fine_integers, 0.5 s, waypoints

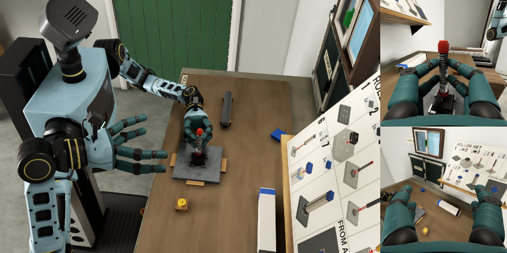R 352 -299 445, 85 49 -19, 51 -85 12, 112, tips 19 -66 131, 19 66 131, -19 66 131, -19 -66 131. L 422 2 132, 22 -98 0, -98 -22 0, 12, tips 19 14 131, 19 -14 131, -19 -14 131, -19 14 131. Base. Camera 508 -774 993, -10 69 -71, 99 14 -1
35172,-29865,44477,-21352,-7083,-18178,11170,1858,-6585,13115,1857,6569,13122,-1857,6569,13122,-1857,-6570,13121,42249,155,13182,13660,-10978,13755,1173,1857,1353,13076,1857,-1440,13067,-1857,-1397,13072,-1857,1404,13060,0,0,0

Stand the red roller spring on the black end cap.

35177,-29851,44476,-21348,-7085,-18182,11170,1858,-6583,13116,1857,6567,13122,-1857,6567,13123,-1857,-6567,13122,42031,224,12321,13669,-10992,13753,0,1856,-134,12437,1857,703,12032,-1857,642,12050,-1857,-703,12036,3,1,-2
